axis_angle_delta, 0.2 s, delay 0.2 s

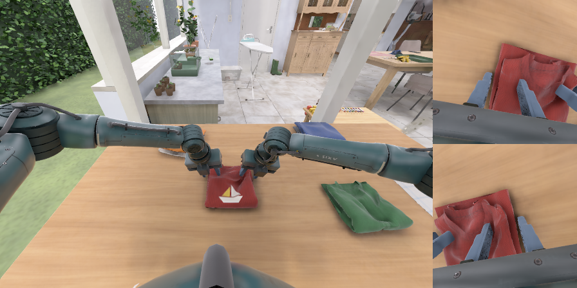R 500 -119 850, 27 20 -94, -4 -98 -21, 43. L 503 20 851, 25 -21 -94, -4 -98 21, 43. Base. Head 0 39. Camera 115 0 1304, 78 0 -63, 0 -100 0

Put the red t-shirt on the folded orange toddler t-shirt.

right position: 0.0 0.0 -1.0
left position: 0.0 0.0 -1.0
base: 0.0 0.0 0.0
head: 0.0 0.1
